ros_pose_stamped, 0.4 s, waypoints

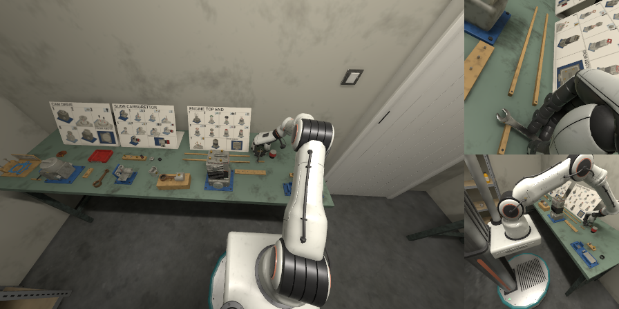R 722 10 821, -1 0 -100, 25 97 -1, 6, tips 21 51 177, 34 79 178, 9 78 178, -14 59 80, -31 59 73. Base. Head 3 49. Camera 20 160 1632, 65 3 -76, 5 -100 0
pose: {position: {x: 0.7223, y: 0.0097, z: 0.8213}, orientation: {x: -0.124, y: -0.992, z: 0.002, w: 0.004}}
gripper: {position: 0.0062}
thumb: {thumb_x: 0.0213, thumb_y: 0.0511, thumb_z: 0.1766}
index: {index_x: 0.0340, index_y: 0.0789, index_z: 0.1779}
middle: {middle_x: 0.0087, middle_y: 0.0783, middle_z: 0.1779}
ring: {ring_x: -0.0140, ring_y: 0.0590, ring_z: 0.0803}
little: {little_x: -0.0310, little_y: 0.0593, little_z: 0.0728}
base: {forward: 0.0000, left: 0.0000, turn_left: 0.000}
head: {pan: 0.054, tilt: 0.863}

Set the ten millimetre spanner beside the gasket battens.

pose: {position: {x: 0.7229, y: 0.0102, z: 0.8562}, orientation: {x: -0.124, y: -0.992, z: 0.002, w: 0.004}}
gripper: {position: 0.0000}
thumb: {thumb_x: 0.0223, thumb_y: 0.0645, thumb_z: 0.1727}
index: {index_x: 0.0327, index_y: 0.0722, index_z: 0.1758}
middle: {middle_x: 0.0081, middle_y: 0.0716, middle_z: 0.1749}
ring: {ring_x: -0.0149, ring_y: 0.0615, ring_z: 0.0789}
little: {little_x: -0.0304, little_y: 0.0591, little_z: 0.0727}
head: {pan: 0.056, tilt: 0.864}
